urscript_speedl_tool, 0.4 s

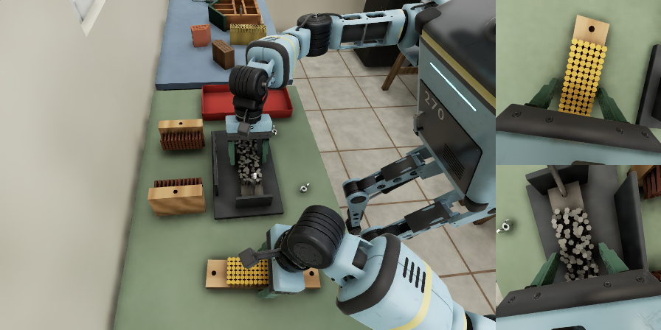R 21 552 439, 3 95 -30, -99 0 -10, 74. L 55 568 147, -30 95 -1, 0 1 100, 74. Base. Camera 596, 3 80 60, 100 -4 0

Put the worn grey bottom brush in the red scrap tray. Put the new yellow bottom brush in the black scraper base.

speedl(in_tool([-0.009, 0.000, 0.028, 0.00, 0.00, 0.00]), a=5) # right
rq_move(84) # right
speedl(in_tool([-0.007, 0.002, 0.023, 0.00, 0.00, 0.00]), a=5) # left
rq_move(83) # left
set_base([0.000, 0.000, 0.000])
